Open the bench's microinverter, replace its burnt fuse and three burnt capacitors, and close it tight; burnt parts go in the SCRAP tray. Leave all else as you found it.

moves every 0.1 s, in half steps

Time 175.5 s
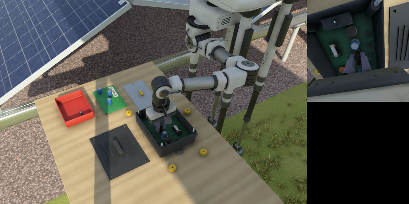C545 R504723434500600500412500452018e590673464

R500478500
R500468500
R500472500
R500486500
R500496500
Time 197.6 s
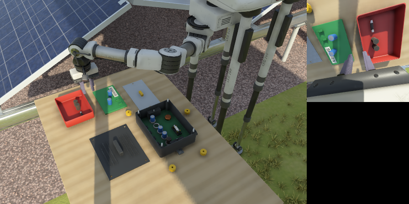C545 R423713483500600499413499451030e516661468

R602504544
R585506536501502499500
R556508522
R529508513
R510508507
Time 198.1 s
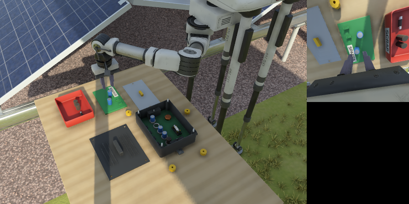C545 R444714492499600499412499452030e531659463

hold
hold
hold
hold
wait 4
R500512500
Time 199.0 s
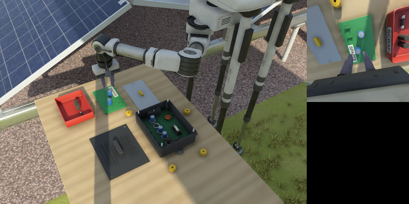C545 R445714492500600500412500452030e531659463

R500526500
R500534500
R501534499
R501530499
R500524500
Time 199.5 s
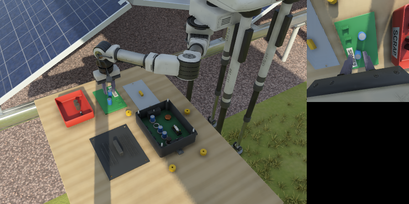C545 R445723492500600500412500452030e531662462

hold
R500504500
hold
R500500500501500499480
hold
R500500500500500500500
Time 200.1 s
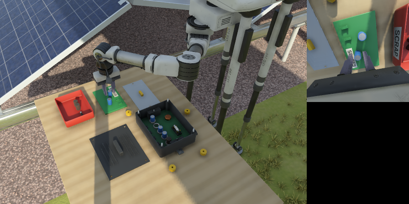C545 R445724492500600500412500452030e531663462

hold
hold
hold
hold
hold
R500478500
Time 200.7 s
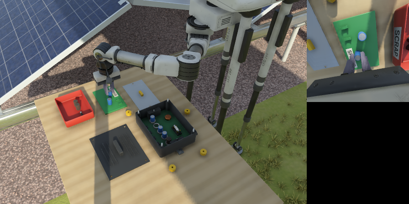C545 R445723492500600500412500452018e531663462

R501450499
R507418493
R518402484
R541414462
R565440443
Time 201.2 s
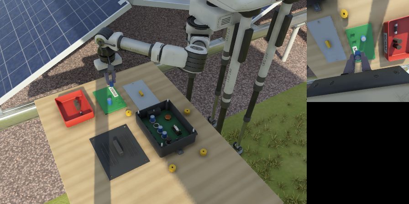C545 R451703486500600500412500452018e536655463

R581468425
R591488418
R594498415
R594502415
R592500416
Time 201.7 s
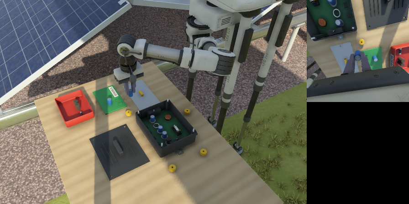C545 R475700464500600500412500452018e562656461

R592502416
R592504416
R589510419
R576528431
R558544447
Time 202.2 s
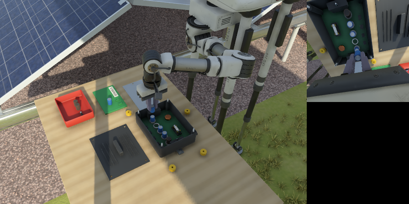C545 R497704444500600500412500452018e583662463

R532548469
R511538488
R501522499
hold
hold
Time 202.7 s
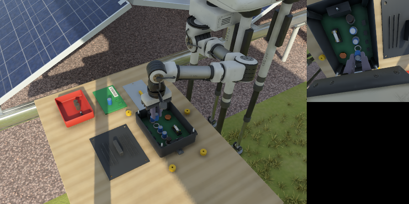C545 R500711441500600500412500452018e587667464

hold
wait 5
R500520500
R500538500
R500544500
R500538500
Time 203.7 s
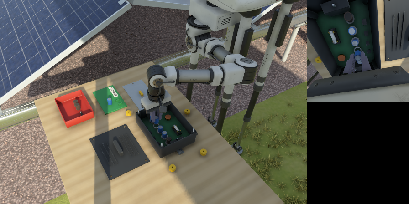C545 R500716441500600500412500452018e587670463

R500530500
R500522500
R500512500
hold
hold
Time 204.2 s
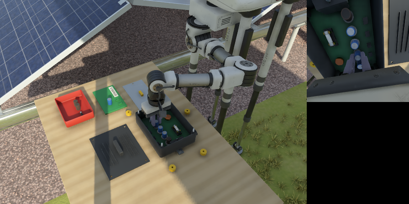C545 R500722441500600500412500452018e588672463

R500508500
R500516500
R500522500
R500530500
R500530500
hold
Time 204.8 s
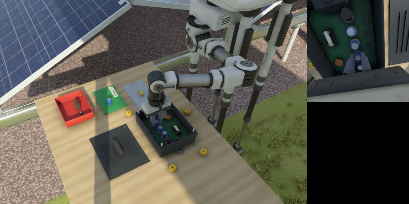C545 R500723441500600499412499452018e588673463

hold
R500520500
R500512500
R500504500
R500498500
R500496500
hold
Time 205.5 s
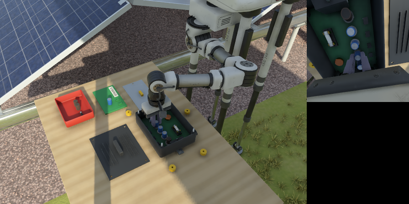C545 R500723441500600500412500452018e588673463

hold
R500496500501500501512
hold
R500496500501500499500
hold
hold
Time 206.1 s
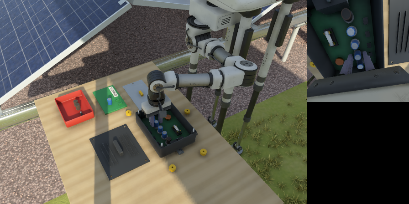C545 R500722441500600500412500452030e588672463

hold
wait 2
R500484500
R501466499
R507458487
R516464468
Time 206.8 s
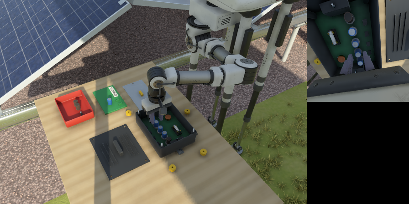C545 R500718441500600500412500452030e588670463

R532476440
R546488417
R547498415
R540504428
R527508454
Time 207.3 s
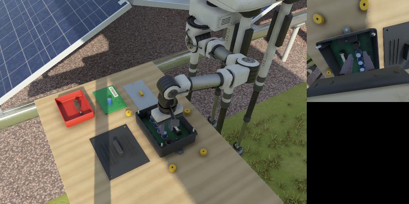C545 R510714422500600501412500452030e589669464

R513510477
hold
hold
hold
R500500500
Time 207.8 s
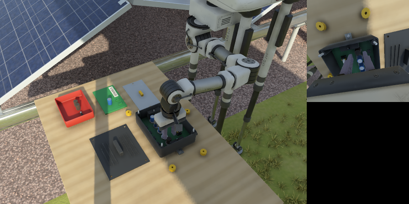C545 R512715419500600500412500452030e590670464

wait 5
R500512500
R499522501499500501500
R499530501
R500528500
R500524500
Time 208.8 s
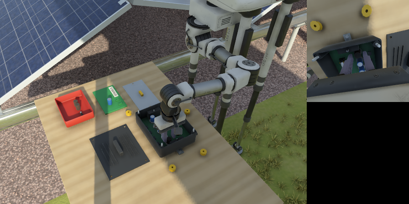C545 R512720419500600500412500452030e591673464

R500520500
R500512500
hold
R500500500
R500500500500500500480
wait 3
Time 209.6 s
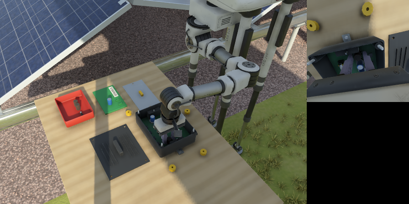C545 R512723419500600500412500452030e591674464

hold
hold
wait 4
R500488500
R500478500
R500468500
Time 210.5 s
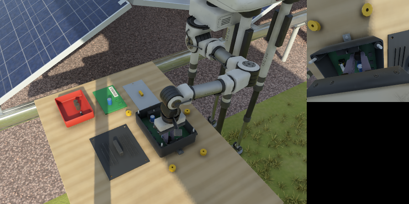C545 R512721419500600500412499452018e591673464

R500476500
R500486500
hold
hold
hold
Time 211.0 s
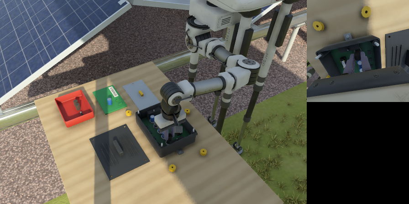C545 R512717419500600500412499452018e591671464

R500478500
R497452500
R487432507
R469428518
R439442536
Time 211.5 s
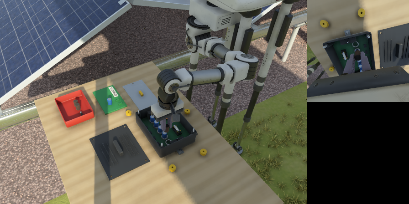C545 R508703421499600500412499452018e587665464

R410464552
R394486560
R392496563
R390500564
R390500564
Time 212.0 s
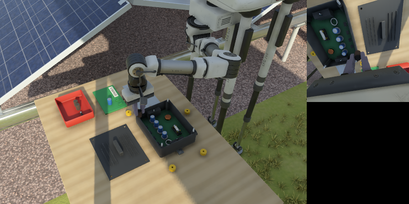C545 R483700436500600500412500452018e569660460

R390500564
R392500563
R390500561
R389500563500498500500
R390500564
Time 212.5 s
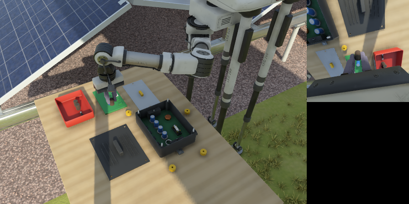C545 R451700455501600500413501451018e543658461

R390500564
R390498561
R390500561
R390500564
R392502563
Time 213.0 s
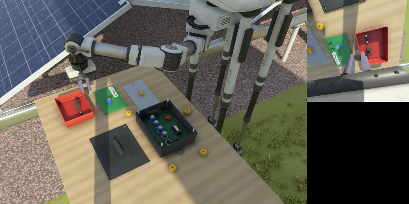C545 R422700472501600500413501451018e514658470

R396516558500500503500
R407536552
R436566536
R467586518
R489586503
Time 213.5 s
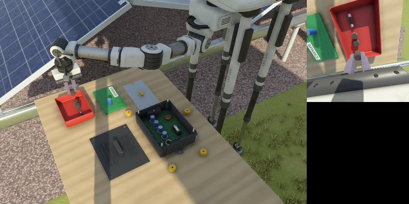C545 R404715482500600500413500451018e495665481

R497572500
R501550499
R500532500500500500512
hold
R500504500
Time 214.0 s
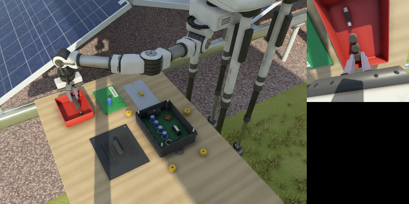C545 R404725483500600500413500451019e495671480

hold
hold
hold
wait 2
R500480500
R503458500
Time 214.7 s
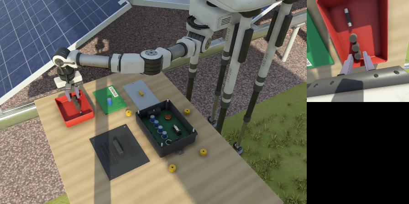C545 R404722482500600500413500451030e495670480

R517448499
R537452496
R572466491
R607480488
R624492488
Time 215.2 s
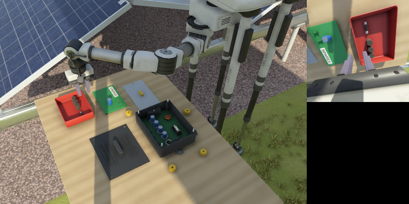C545 R422713480499600499413499451030e509664471

R624498488501502499500
R613504491
R595506493
R562508495
R532510498
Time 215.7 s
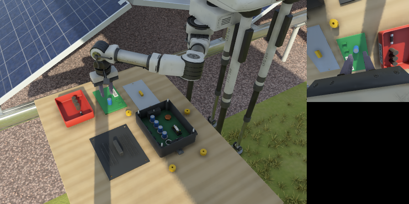C545 R444713478499600500412499452030e534662461

R511508500
hold
hold
hold
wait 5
R501514499
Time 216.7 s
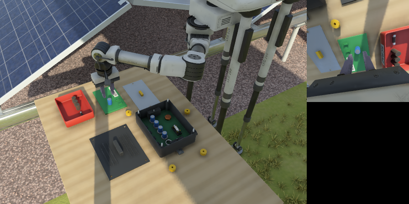C545 R446714478500600500412500452030e535663461

R501528499
R501536499
R500534500
R500528500
R500522500
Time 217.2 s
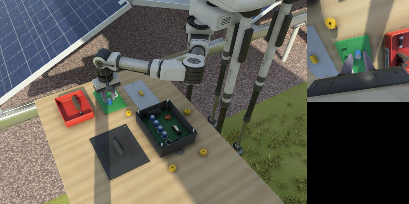C545 R446723478500600500412500452030e536666460

R500514500
hold
hold
R500498500500502500480
hold
R500500500500500500500
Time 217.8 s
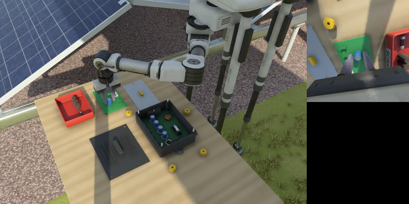C545 R446724478500600500412500453030e536667460

hold
hold
hold
hold
hold
R500476500
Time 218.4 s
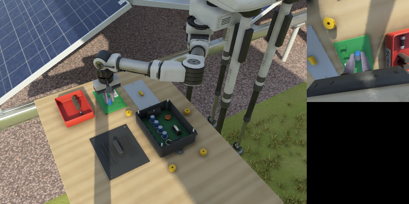C545 R446724478500600500412500452018e536667460

R501450499
R508418494
R519402485
R541412462
R566440441
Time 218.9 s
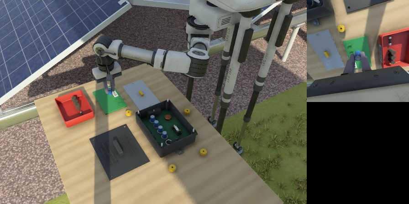C545 R449706475499600500412499452018e540658461

R584470425
R592488419
R594498418
R595502416
R595502416
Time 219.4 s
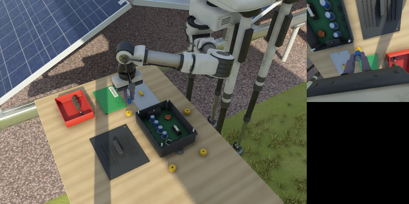C545 R474700453499600500412500452018e564659460

R594500415
R592498416
R594500418
R594504418e560500518
R592512419e553484522
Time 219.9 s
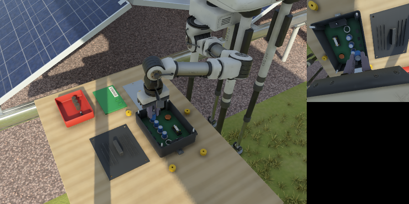C545 R499700430499600501412500452018e582662463

R578528431e544496517
R559544446
R532548469
R511540488
R500522500
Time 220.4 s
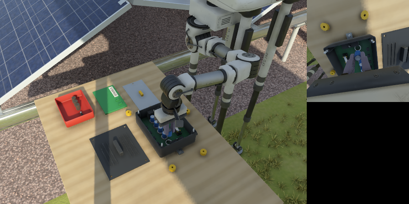C545 R512710419500600500412500452018e589665465

hold
hold
hold
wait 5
R500520500
R500538500
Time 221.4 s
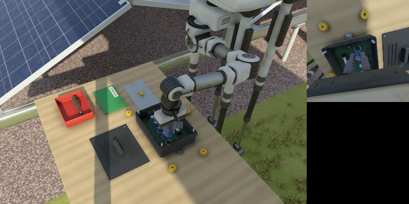C545 R512712419500600500412500452018e590666465

R500544500
R500538500
R500532500
R500522500
R500512500
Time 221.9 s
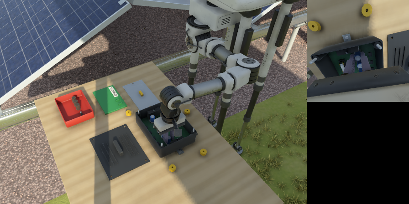C545 R512722419500600500412500452018e591670464

hold
hold
R500500500
hold
R500508500
R500516500
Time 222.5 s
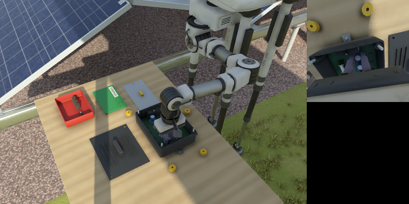C545 R512723419500600500412500452018e591671464

R500522500
R500528500500500500500
R500530500
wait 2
R500520500
R500512500
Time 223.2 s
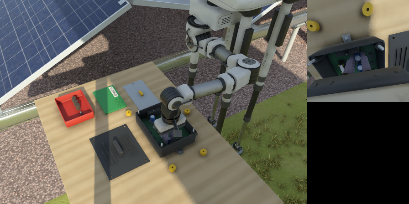C545 R512723419500600499412499452018e591671464

R500504500
R500498500
R500496500
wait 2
R500496500500500500512
hold
